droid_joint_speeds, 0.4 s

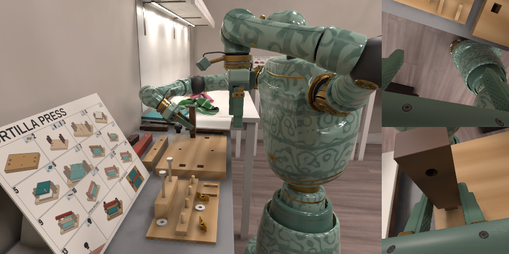R joints 95 27 -86 69 -104 146 12, 465 -132 82, -77 28 -57, 34 94 1, 35. L joints 142 59 -104 112 -109 127 -7, 440 285 224, -1 0 -100, -26 -97 0, 110. Torso joints 226. Base. Camera 692 919 397, -20 -94 -29, -98 21 -1

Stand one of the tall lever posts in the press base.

[-0.05, -0.02, -0.01, -0.03, -0.01, -0.05, -0.02, 1.00, 0.00, 0.00, 0.00, 0.00, 0.00, 0.00, 0.00, 0.00, 0.000, 0.000, 0.000, 0.000]
